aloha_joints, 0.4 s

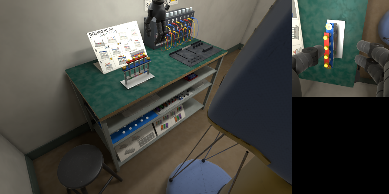R joints 123 31 -118 126 -68 8 11, 644 -120 1122, 15 -3 -99, -98 15 -16, 60, tips 0 -42 177, 15 41 178, -15 41 178. Torso joints 770. Base. Camera 73 542 1474, 50 -53 -68, -73 -69 -1
[2.154, 0.540, -2.067, 2.207, -1.179, 0.138, 0.184, 0.39, 0.000, -0.042, 0.177, 0.015, 0.041, 0.178, -0.015, 0.041, 0.178, 0.770, 0.000, 0.000, 0.000]

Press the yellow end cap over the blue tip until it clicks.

done
